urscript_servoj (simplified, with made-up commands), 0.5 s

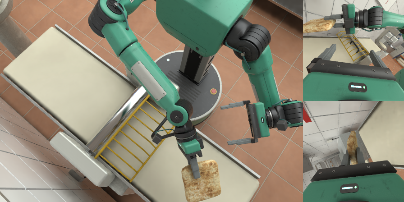R joints 119 -13 -109 76 -106 27 150, 595 362 1126, 48 71 -51, -29 -43 -86, 20. L joints 7 40 47 139 -79 84 10, 403 357 1145, 70 -68 -22, -61 -73 32, 110. Torso joints 583. Camera 724 290 1968, -26 -22 -94, -62 78 -1
right: servoj([2.0711, -0.2277, -1.9009, 1.3302, -1.8522, 0.4633, 2.6171])
right: rq_move(209)
left: servoj([0.1148, 0.7019, 0.8286, 2.4182, -1.3740, 1.4622, 0.1673])
left: rq_move(0)
set_torso([0.583])

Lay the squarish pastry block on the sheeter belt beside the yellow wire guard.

right: servoj([1.6942, -0.3096, -1.7386, 1.2134, -2.2028, 0.6598, 2.5877])
right: rq_move(215)
left: servoj([0.1164, 0.7031, 0.8301, 2.4198, -1.3720, 1.4623, 0.1699])
